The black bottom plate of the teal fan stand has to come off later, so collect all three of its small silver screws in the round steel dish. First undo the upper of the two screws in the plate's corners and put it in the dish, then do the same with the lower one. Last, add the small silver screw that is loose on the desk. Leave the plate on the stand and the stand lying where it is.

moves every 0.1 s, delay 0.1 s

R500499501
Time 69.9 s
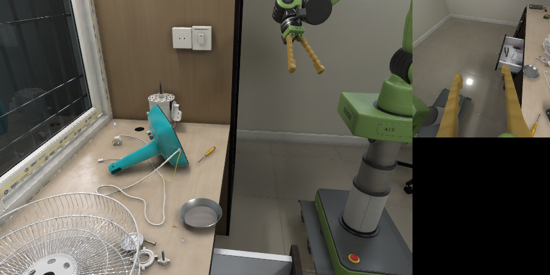C527 R581560477518565426406488467096e683442530

R500502501
R500509502e496510498
R500518502e496519498
R500524502e495524497
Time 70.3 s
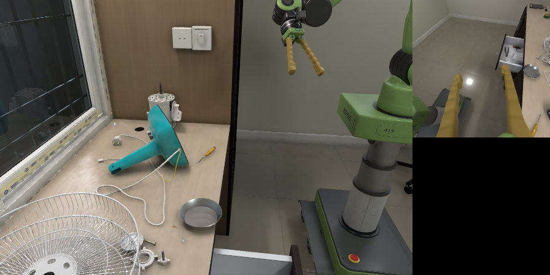C527 R582563477518565426406488467096e683443530

R500526501e493523497
R500524501e494522497
R500519501e497521497
R500514502e501521498
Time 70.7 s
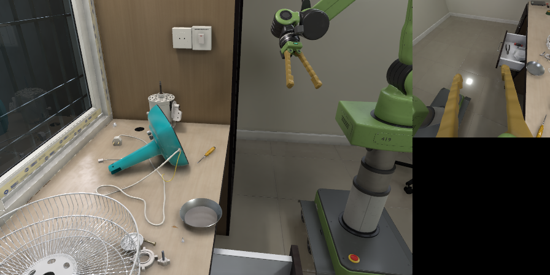C527 R581574477518565426406488467096e682453530

R500507502e501514498
hold
hold
hold
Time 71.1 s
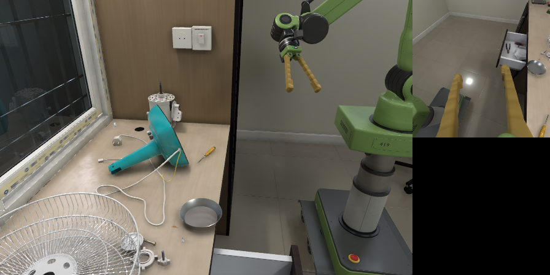C527 R582576477518565426406488467096e684458530

hold
R493502506502500504460
R485504511505500507460
R478507516508500511460
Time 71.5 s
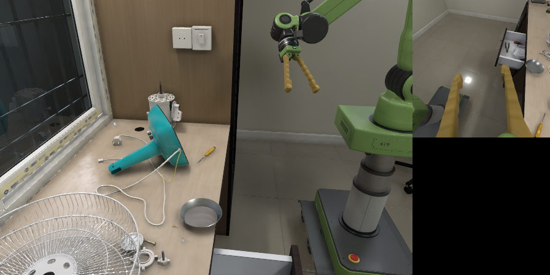C527 R580577478516567428407485466093e684458530

R472509520510500514460
R469509523511500516500
R468509523511500517500
R468509523512500517500
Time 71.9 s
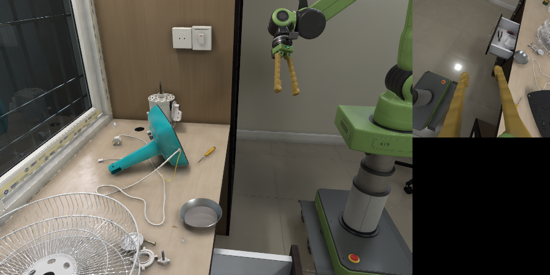C527 R568581486502579438411472463059e684458530

R469508523512501517500
R469507524512500517500
R470506525513499516500
R471504525513498515500
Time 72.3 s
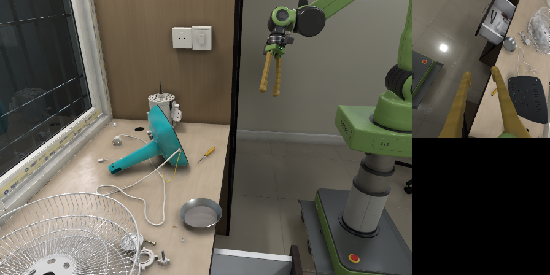C527 R555584496483586452420459456050e685458530

R472502525514497515500
R473501526514497515500
R473500527514497515500
R474500527514496514500
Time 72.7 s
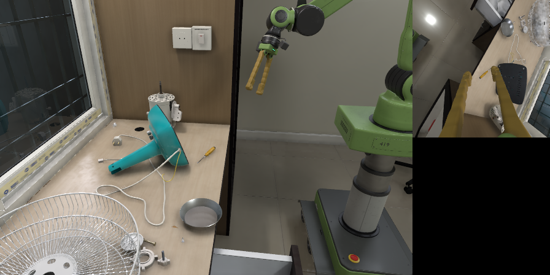C527 R543585506467588467431453444050e684458530

R475500527515496514500
R474500526515496514500
R475499526515496514500
R475500524515496513500
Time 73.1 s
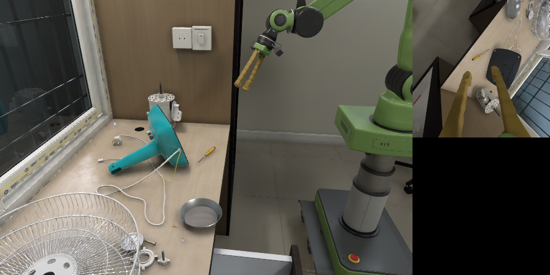C527 R532585517451586483445454430050e683458530

R477500522515495513500
R479500521515494512500
R481501520516494511500
R482501518516495511500
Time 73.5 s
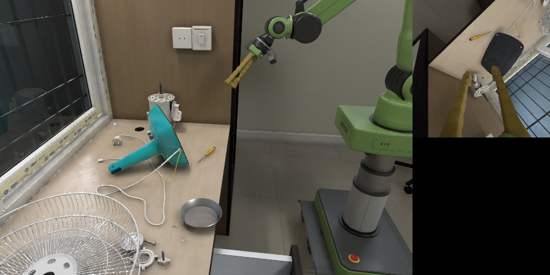C527 R523585526438578496459463417050e679459530

R482501517516495510500
R482501517516494510500
R482502517516494510500
R481502518516494510500
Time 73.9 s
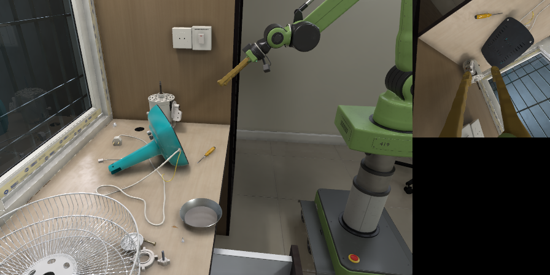C527 R515586532426567507471478407050e673460530

R479502519515495510500
R469505523514496509500
R460507526512498509500
R452509528508501507500
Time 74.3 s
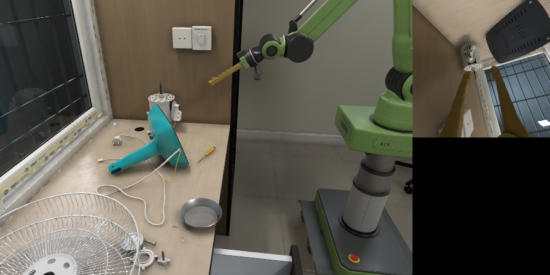C527 R504587541417554515480496402050e663463531

R451511527504504505500
R450511526502505503500
R450512526501505503500
R453511524501505503500
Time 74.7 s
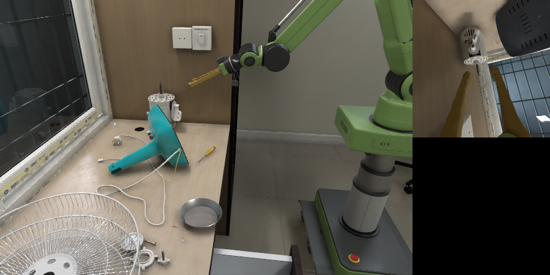C527 R483592551415547522475500403050e643471534

R456510522500505503500
R466507517500504502500
R478505513
R491502507
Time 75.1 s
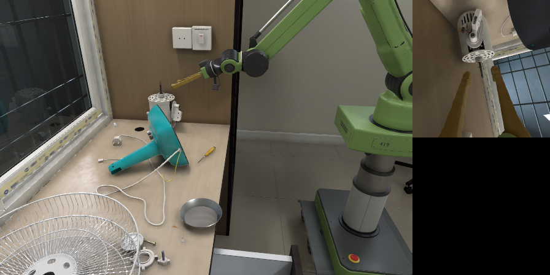C527 R466596559415544527470500405050e628481536

hold
hold
hold
hold
R500500502
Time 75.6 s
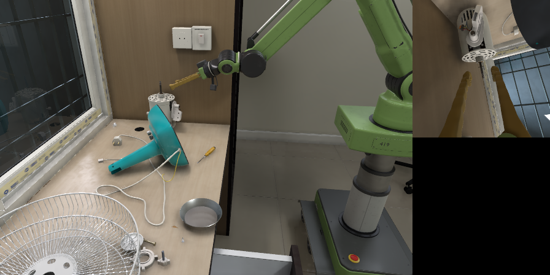C527 R465596560415544527469500405050e626482537

R500500503
hold
hold
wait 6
R491505504
